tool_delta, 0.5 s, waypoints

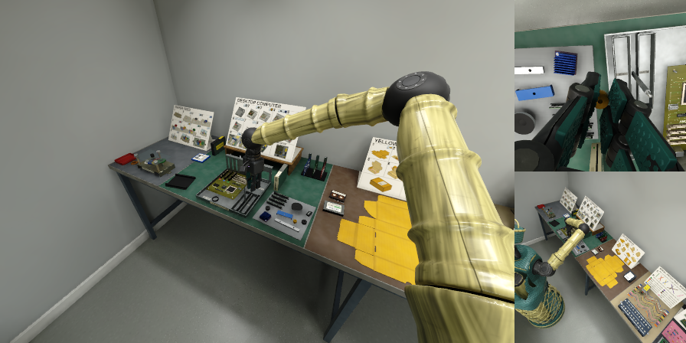R -16 550 675, 1 100 0, -64 0 77, 12. Base. Head -10 35. Camera 728, 0 57 82, 100 0 0

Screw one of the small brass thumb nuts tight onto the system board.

R519580496499500414491 B500500500 E501500
